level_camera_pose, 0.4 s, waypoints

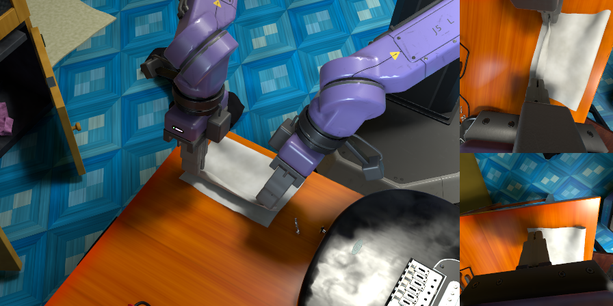R -43 731 521, -8 99 -14, 49 16 86, 2. L 69 726 460, -44 88 -19, 44 40 80, 2. Camera 1480, 1 80 59, 100 -2 0
R489683380492599486549516586002 L517682365456588481544540580002

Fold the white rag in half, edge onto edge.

R489684380492599486549517586000 L517682365456588480544541580000
